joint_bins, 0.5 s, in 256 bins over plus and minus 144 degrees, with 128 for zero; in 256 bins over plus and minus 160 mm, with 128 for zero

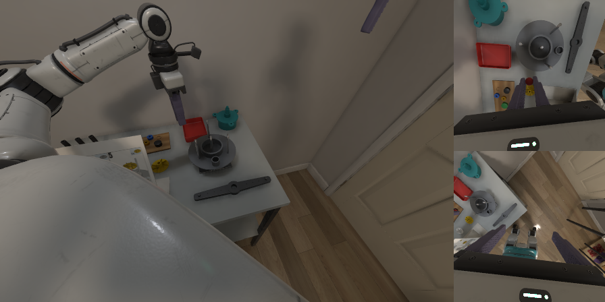R joints 147 -3 -125 46 153 -110 42, 439 -31 1335, 0 0 -100, 0 -100 0, 128. L joints 78 77 -60 105 92 -108 2, 398 426 1048, 0 1 -100, -43 -90 -1, 20. Torso joints 397. Base. Head 35 48. Camera 135 45 1365, 55 38 -74, 57 -82 0

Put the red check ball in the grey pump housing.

128 128 128 128 128 128 128 255 124 118 126 137 125 132 146 29 128 128 128 128 128 128
